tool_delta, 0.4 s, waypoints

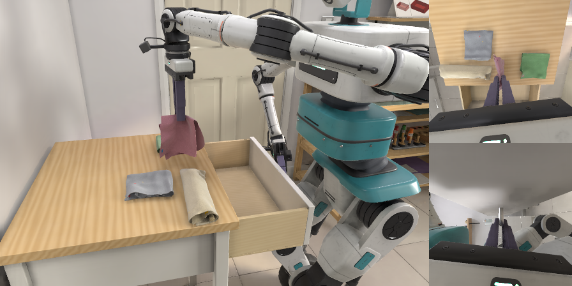R 246 565 966, -10 6 -99, 17 99 4, 10. L -99 304 862, 0 100 0, -35 0 94, 8. Base. Camera 1270, 0 41 91, 100 0 0

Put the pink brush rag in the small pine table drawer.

R498500502500498501497 L500500500500500500499 B500500500
